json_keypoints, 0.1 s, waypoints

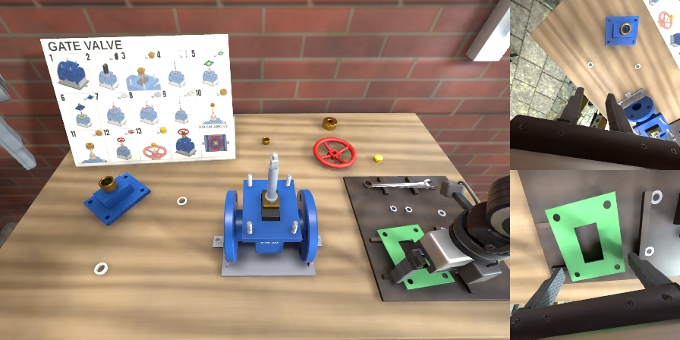R 273 -311 26, 0 0 -100, 15 -99 0, 104. L 300 284 274, 1 0 -100, 64 -77 0, 37. Base. Head 0 49. Camera 118 0 475, 66 0 -75, 0 -100 0
{"right": {"points": [273.0, -311.2, 145.7, 264.3, -249.3, 25.9, 282.6, -372.1, 25.4]}, "left": {"points": [298.9, 283.6, 394.1, 317.8, 262.0, 274.2, 281.3, 305.6, 274.0]}, "base": [0.0, 0.0, 0.000], "head": [0.000, 0.849]}

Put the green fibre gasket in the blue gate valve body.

{"right": {"points": [273.1, -311.0, 143.6, 264.6, -249.0, 23.8, 282.8, -371.8, 23.3]}, "left": {"points": [300.1, 283.3, 393.9, 318.6, 261.4, 274.0, 282.2, 305.2, 273.9]}, "base": [-0.2, 0.1, 0.000], "head": [-0.006, 0.848]}
